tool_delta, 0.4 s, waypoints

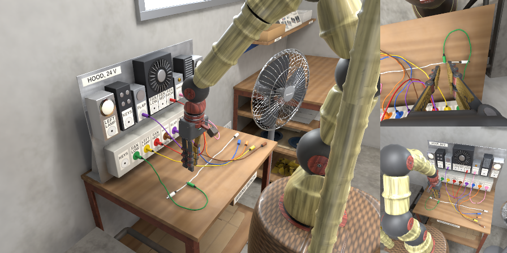R -20 573 820, -8 99 7, -67 0 -74, 19. Camera 679, -2 47 88, 100 4 0

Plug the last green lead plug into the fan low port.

R520501585500500494500
